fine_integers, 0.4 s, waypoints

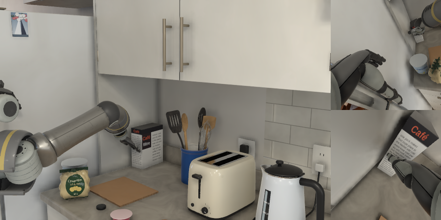R 743 -412 92, 5 21 -98, 78 -62 -10, 25, tips 47 87 62, 22 121 81, 4 128 86, -15 122 82, -33 103 72. L 377 -58 370, 18 -17 -97, -97 13 -21, 81, tips 13 10 103, 18 -89 104, 3 -90 105, -11 -90 102, -24 -88 86. Camera -873 -655 596, 98 2 -17, 2 -100 0
74319,-41177,9241,-26730,-12758,-2056,2498,4666,8721,6249,2230,12122,8091,392,12837,8590,-1518,12167,8217,-3309,10284,7233,37709,-5827,36989,-20107,23426,-3864,8060,1264,1036,10329,1773,-8904,10425,334,-8953,10525,-1054,-9011,10210,-2365,-8788,8574

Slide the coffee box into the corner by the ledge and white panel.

73475,-40344,9403,-26741,-12779,-2070,2607,4621,8685,6251,2277,12041,8159,331,13078,8334,-1525,12173,8210,-3341,10442,6966,37721,-5817,36985,-20135,23391,-3818,8060,1264,1036,10330,1773,-8904,10425,334,-8953,10525,-1054,-9011,10210,-2365,-8788,8574
